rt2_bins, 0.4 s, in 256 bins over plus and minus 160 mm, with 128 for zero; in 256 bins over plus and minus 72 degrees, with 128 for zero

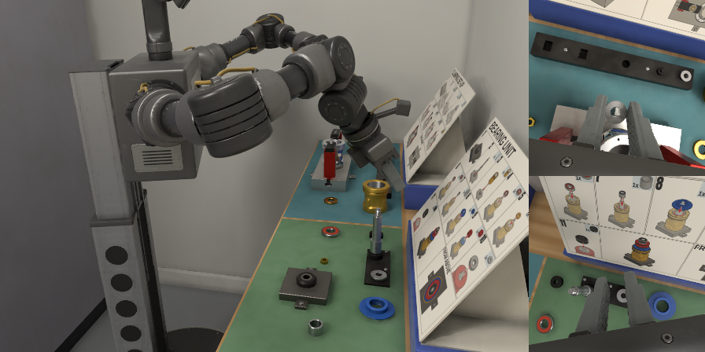R 550 -399 244, 54 8 -84, 14 -99 0, 19. L 620 233 172, 48 -15 -87, -30 -95 0, 24. Base. Camera 262 -1233 608, 3 93 -37, 100 -5 -4

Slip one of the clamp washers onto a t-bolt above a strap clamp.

0 128 128 128 128 128 128 212 109 155 135 128 128 128 254 128 128 128
